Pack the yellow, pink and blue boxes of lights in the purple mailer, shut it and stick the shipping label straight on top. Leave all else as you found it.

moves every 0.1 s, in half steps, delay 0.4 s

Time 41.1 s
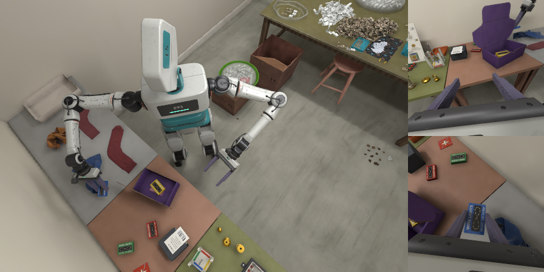C564 R328791310517591463402517499053e309712405 L486790322433547443435500576099e579731412

R600494539489466496500e504504526
R606500516487470498500e499510496
R609502495486474498500e494508475
R608506477484478501500e489508451
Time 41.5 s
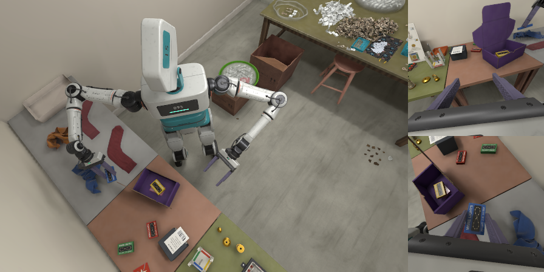C564 R340787328533589468407524471053e310709421 L486790322433547443435500576099e579731412

R606508465482482503500
R603510460483484505500 L500500500
R600510456483484505500
R600510456482486503500
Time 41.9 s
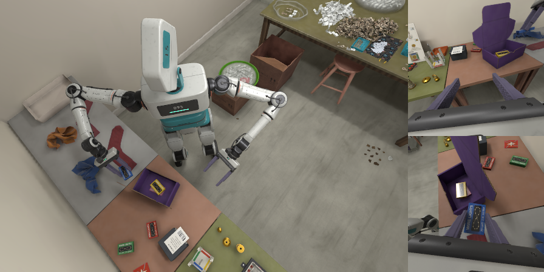C564 R364787330540585467416520449053e310710421 L486790322433547443435500576099e579731412

R596514457482488503500
R583532463484488503500
R562552471489490504500
R534566484492496501500
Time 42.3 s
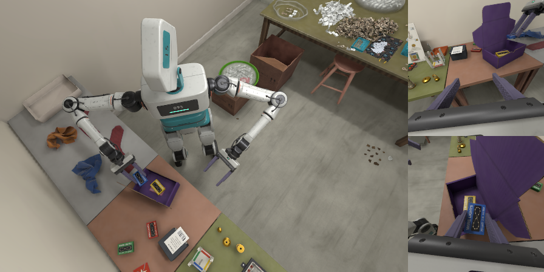C564 R387790321542582461423509437053e309713402 L486790322433547443435500576099e579731412

R509570494
R498558500
R496540501500500502513
R496520501500500502500
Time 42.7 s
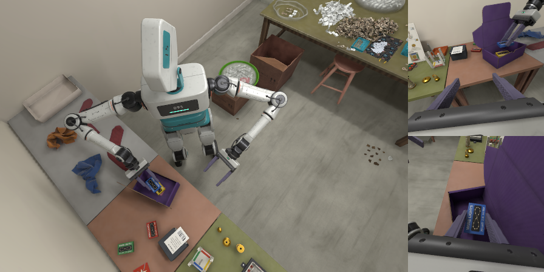C564 R404798313543579457428501430053e313720381 L487790322433547443435500576099e579731412

hold
hold
hold
hold
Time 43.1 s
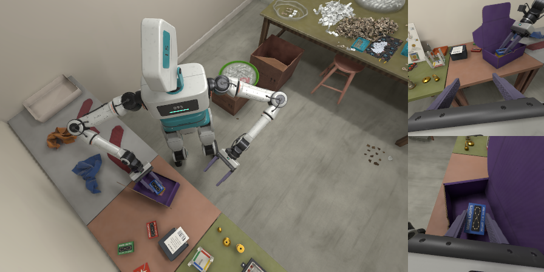C564 R404810313543579456428500430053e315725377 L487790322433547443435500576099e579731412

R500476500
R500452500
R503434508
R506424513
R507434515
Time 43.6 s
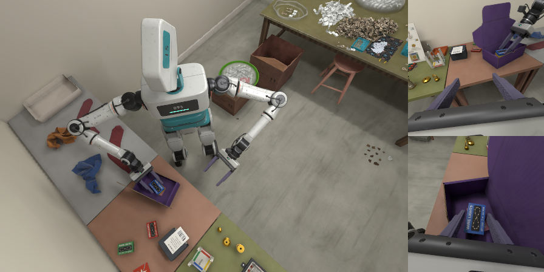C564 R404810313543579456428500430066e315725376 L486790322433547443435500576099e579731412

R506454513
R503476508
hold
hold
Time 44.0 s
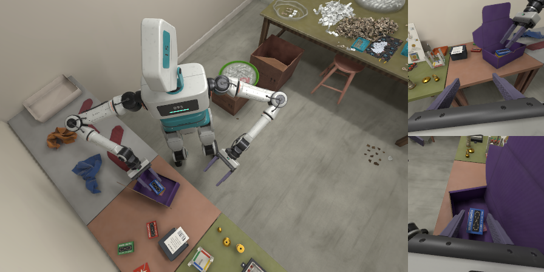C564 R404796315543579456428500430066e313721381 L486790322433547443435500576099e579731412

hold
B500500497
B500500490
B500500478
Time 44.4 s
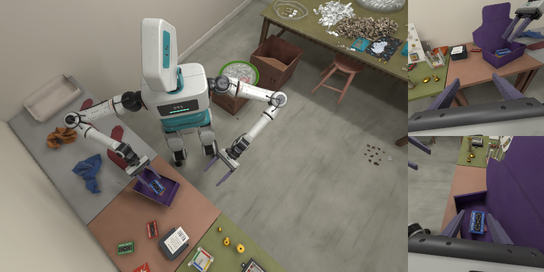C564 R405790317543579456428500430066e313719382 L486790322433547443435500576099e579731412

B500500466
L498500500 B500500456
R498500500 B500500447
L498500500 B500500439
B500500432
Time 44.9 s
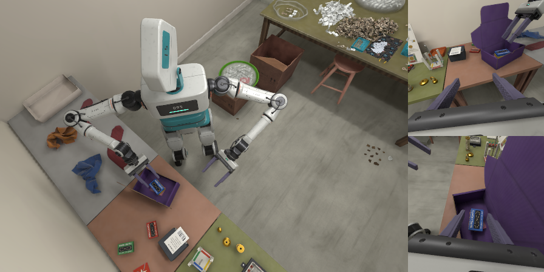C564 R401790318541579454426500433066e311719387 L483790320431547445438500578099e579731407

B500500428
R500500502 L500500498 B500500425
B500500424
B500500425
